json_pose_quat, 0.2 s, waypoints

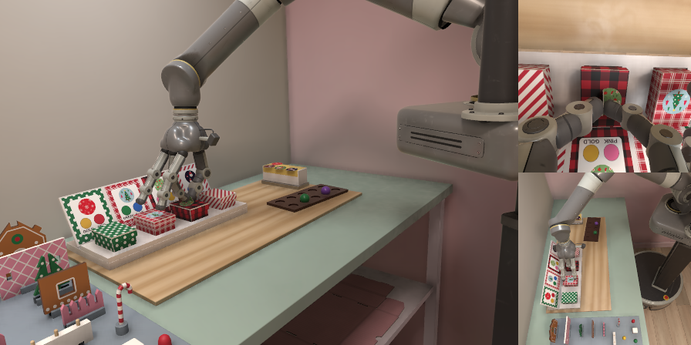R 478 516 92, -5 7 -100, -51 85 9, 0, tips 0 -13 175, 30 100 174, 0 7 176, -30 110 169. Base. Camera -497 637 371, 93 -29 -24, -31 -95 -5
{"arm": {"position": [0.478, 0.516, 0.092], "rotation": [0.012, 0.266, -0.963, -0.042], "gripper": 0.000, "thumb": [0.000, -0.013, 0.175], "index": [0.030, 0.100, 0.174], "middle": [0.000, 0.007, 0.176], "ring": [-0.030, 0.110, 0.169]}, "base": [0.000, 0.000, 0.000]}

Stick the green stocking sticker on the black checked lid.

{"arm": {"position": [0.478, 0.517, 0.090], "rotation": [-0.006, 0.266, -0.964, 0.021], "thumb": [0.000, -0.010, 0.174], "index": [0.030, 0.099, 0.174], "middle": [0.000, 0.004, 0.175]}}
